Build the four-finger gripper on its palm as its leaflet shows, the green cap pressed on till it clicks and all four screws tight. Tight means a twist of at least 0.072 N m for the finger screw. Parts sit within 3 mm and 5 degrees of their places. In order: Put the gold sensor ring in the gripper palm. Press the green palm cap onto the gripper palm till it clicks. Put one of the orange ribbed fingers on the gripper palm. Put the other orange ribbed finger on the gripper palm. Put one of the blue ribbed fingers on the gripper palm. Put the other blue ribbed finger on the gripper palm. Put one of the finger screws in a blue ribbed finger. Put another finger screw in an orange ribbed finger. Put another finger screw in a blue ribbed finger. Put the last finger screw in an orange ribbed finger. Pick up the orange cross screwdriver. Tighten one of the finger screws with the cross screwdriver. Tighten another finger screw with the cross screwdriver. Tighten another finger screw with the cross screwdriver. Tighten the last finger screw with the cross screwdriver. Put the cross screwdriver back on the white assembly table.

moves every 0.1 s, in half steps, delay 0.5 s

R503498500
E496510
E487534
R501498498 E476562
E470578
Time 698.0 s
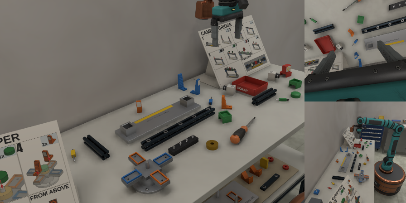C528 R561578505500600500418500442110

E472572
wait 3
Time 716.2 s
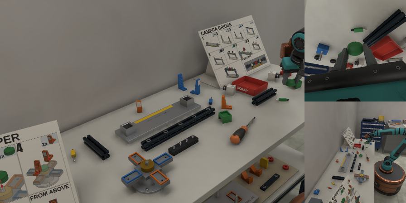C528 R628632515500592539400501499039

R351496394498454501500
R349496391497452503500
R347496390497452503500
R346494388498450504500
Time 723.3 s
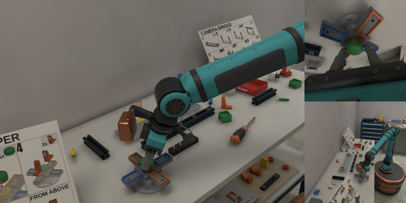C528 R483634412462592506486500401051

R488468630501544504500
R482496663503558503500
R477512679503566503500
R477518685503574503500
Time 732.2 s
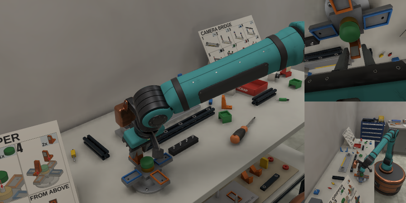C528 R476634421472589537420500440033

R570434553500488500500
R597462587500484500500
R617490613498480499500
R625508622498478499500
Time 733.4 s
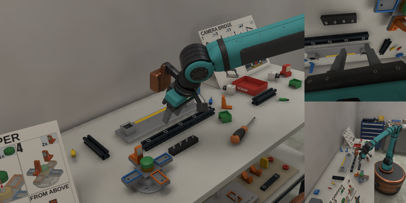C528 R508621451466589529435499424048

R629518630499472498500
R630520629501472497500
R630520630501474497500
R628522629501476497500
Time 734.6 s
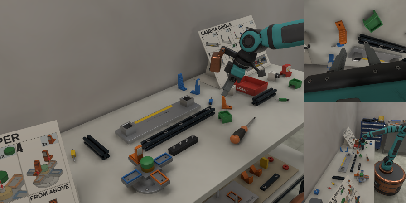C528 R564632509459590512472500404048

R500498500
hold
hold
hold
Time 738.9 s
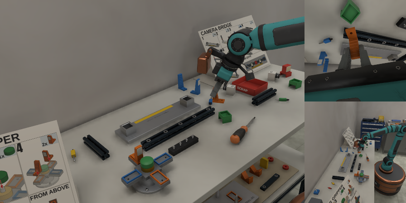C528 R544627489462591518458501409021

R398498340498530501500
R399498341498528501500
R398498340498526501500
R398496342500526500500
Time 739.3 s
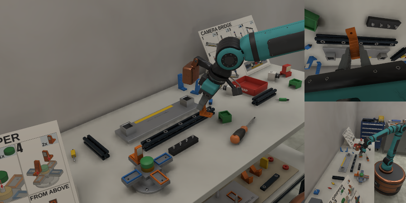C528 R528626465465591524444501417021

R400498344500524500500
R404500352500520500500
R415506364499518501500
R433516393
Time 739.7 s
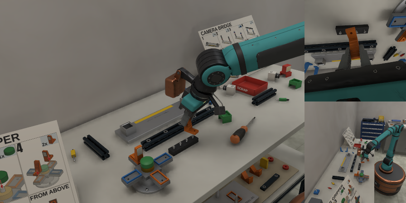C528 R512626441469591529432500427021

R454528424499508502500
R473524456
hold
hold
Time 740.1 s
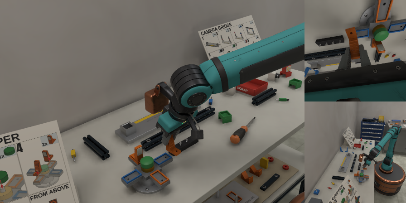C528 R496626417473590533423501436021

hold
hold
R503500500
R504502498
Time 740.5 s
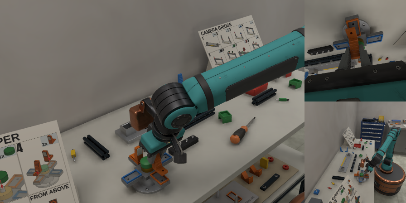C528 R488629405474590534420500440021

R504506498
R504510498
R504510498
R503508500
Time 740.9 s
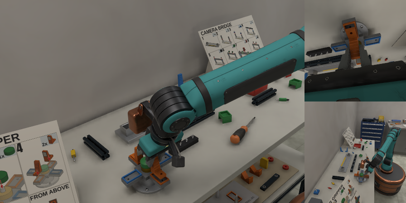C528 R488630405474590534420500440021

R503506500
R503508500
R503510500
R503510500
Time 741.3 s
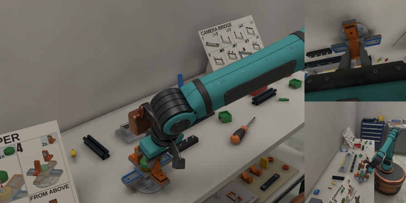C528 R488632405474590534420500440021

hold
hold
R503496500
hold
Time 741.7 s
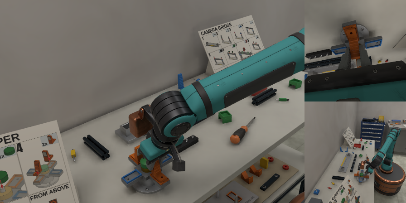C528 R488633405474590534420500440021

hold
hold
hold
R503496500500500500512
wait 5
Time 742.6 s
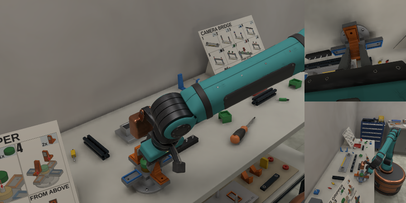C528 R488634405474590534420500440021

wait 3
R504498501
hold
hold
R503496500
hold
hold
R502484497
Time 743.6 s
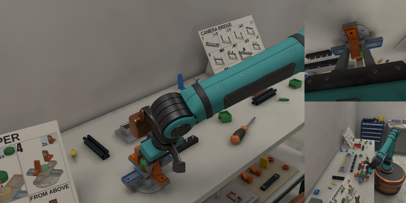C528 R488634405474590534420500440033

R505470494
R506452492
R510438493502500501515
R515422506
R525414527
R540430570500498500500
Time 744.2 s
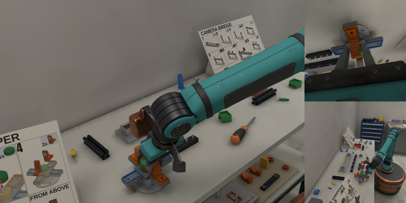C528 R488632405474590534420500440033

R553454613500496500500
R561482644500494500500
R565498661502494501500
R567506667502494501500
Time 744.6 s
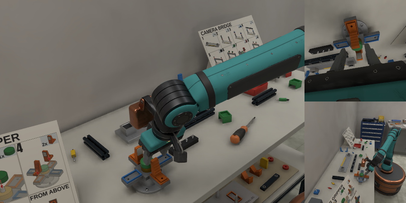C528 R490622405474590535420500440048

R568510667502494501500
R569510669502492501500
R567510667502492501500
R568510667503492500500
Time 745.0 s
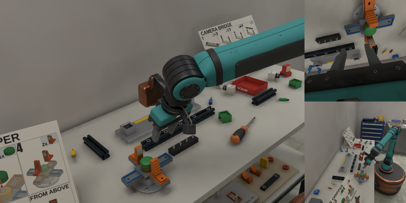C528 R498617424473590533422500438048

R569510668503492500500
R568510670503492500500
R569510671501492501500
R568510670501492501500
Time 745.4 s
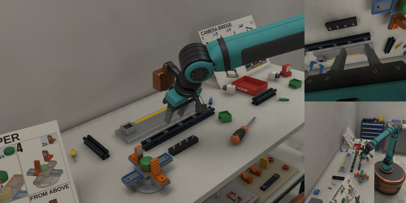C528 R508619450471590532424499434048

R566512668501492501500
R567510669503492500500
R567510668503492500500
R566510670504492501500
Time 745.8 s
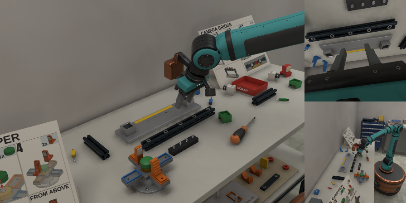C528 R518621476470590531428500431048

R566512670
R566512671503494500500
R565512668503494500500
R560516659501494501500
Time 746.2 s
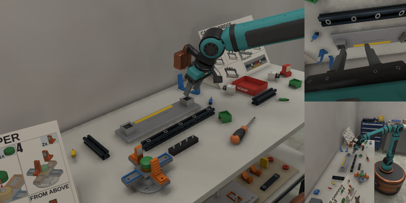C528 R528623502468590530431499428048

R550522640
R532530610
R514538578502498499500
R504532544
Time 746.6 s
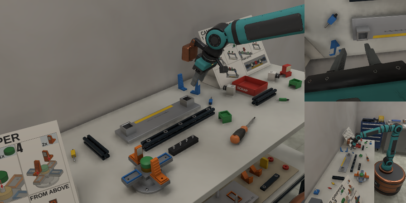C528 R538625528467590529434500425048

hold
hold
hold
hold
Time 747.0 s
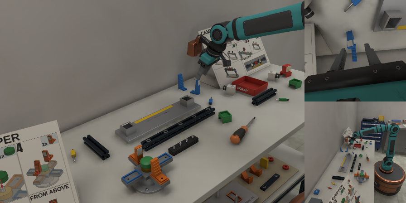C528 R544630547465589529435499424048

hold
hold
hold
R499498498
hold
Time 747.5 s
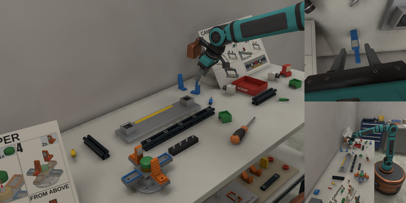C528 R543632550466589529436500424048

hold
R502498499
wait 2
R492522506
R483544514
R479556518
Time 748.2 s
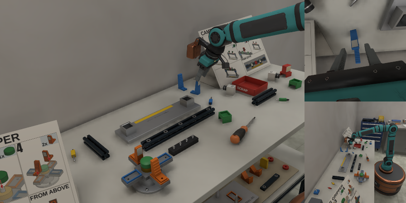C528 R543632550466589529436500424048

R483548517
R489528509
R495514504
R498504501
R500500500501500502460
R502498499501500502460
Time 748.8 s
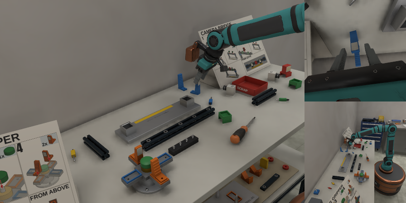C528 R541639552466590529436500424048

R502498499501500502462
hold
hold
hold
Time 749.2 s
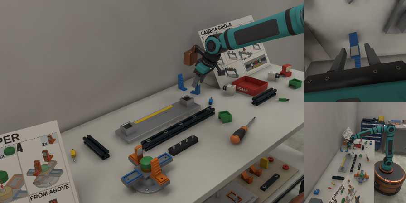C528 R540642553466589529436500424048

R502488499
R502478499
R502468499
R502456499500498500500
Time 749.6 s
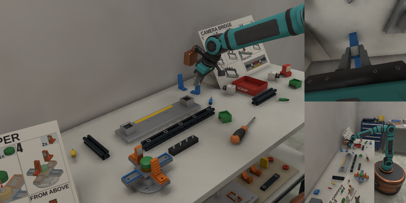C528 R540642553465589529436500424021

R499432496500496500500
R494408484500490500500
R477398444500484500500
R458406400500476500500
R439428363500470500500
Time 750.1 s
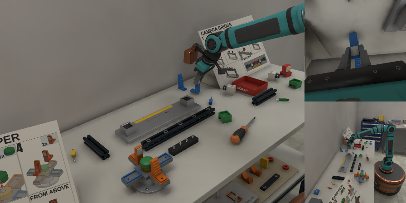C528 R540638553465589529436500423021

R428450342500466500500
R424466332498462501500
R423474327498460501500
R424476325498458501500
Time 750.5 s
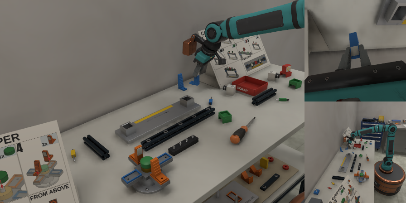C528 R537624547463589527441500419021

R423476324498456501500
R422478324498454501500
R423478323498454501500
R425478324498452501500
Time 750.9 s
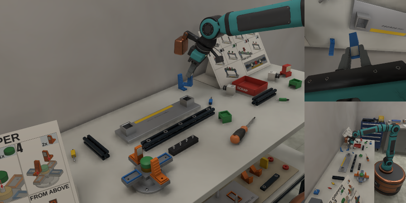C528 R524617519459589519460501408021

R424476322498452500500
R424476323498452500500
R426476323496452502500
R425478323498452502500
